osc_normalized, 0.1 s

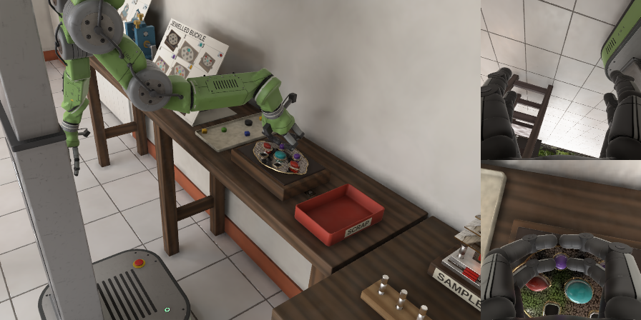R 541 -205 844, 50 12 -86, 24 -97 0, 1, tips 18 -11 128, 18 6 127, -18 15 130, -18 -15 130. L -7 440 592, -34 8 -94, 24 -96 -17, 126, tips 18 74 147, 18 -74 147, -18 -74 147, -18 74 147. Base. Camera -211 -1054 1478, 48 70 -53, 84 -55 3

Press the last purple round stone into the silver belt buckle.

[0.002, 0.003, -0.026, 0.000, 0.000, 0.000, 0.98, 0.000, 0.000, 0.000, 0.000, 0.000, 0.000, 0.000, 0.000, 0.000, 0.000, 0.000, 0.000, 0.000, 0.000, 0.000, 0.000, 0.000, 0.000, -1.00, 0.000, 0.000, 0.000, 0.000, 0.000, 0.000, 0.000, 0.000, 0.000, 0.000, 0.000, 0.000, 0.000, 0.000, 0.000]
